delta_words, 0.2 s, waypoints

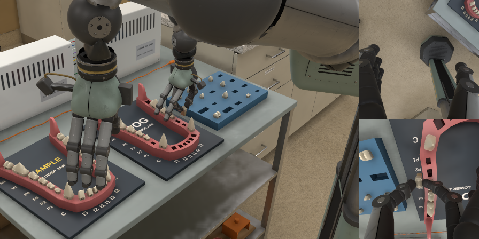R 53 786 1312, 4 100 3, -73 5 -68, 10, tips 0 -15 145, 23 95 135, 0 13 146, -23 95 135. L -108 479 642, 0 100 0, 18 0 98, 126, tips 0 76 145, 23 -74 147, 0 -74 147, -23 -74 147. Base. Camera 882, 3 54 84, 100 -5 0

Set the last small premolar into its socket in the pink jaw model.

R left 18 down 7 near 16 ccw 5 close 10t500501500m500496499r500500500 L right 1 B500500500
